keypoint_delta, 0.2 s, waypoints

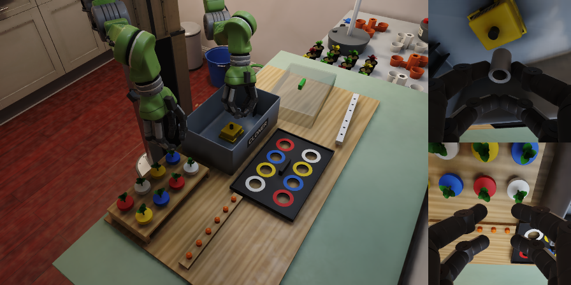R -130 574 587, 19 98 -10, 50 0 87, 23, tips 18 -19 147, 18 20 147, -18 19 146, -18 -19 146. L 61 652 781, 0 93 -37, 90 16 40, 15, tips 18 16 146, 18 -15 146, -18 -6 143, -18 6 142. Base. Camera 774, -2 71 71, 100 3 0

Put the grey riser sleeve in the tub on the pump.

R500500500498500496503500504t500500500i500500500m500500500r500500500 L484516497483497493509501506t500489496i500514494m500506498r500494498 B500500500
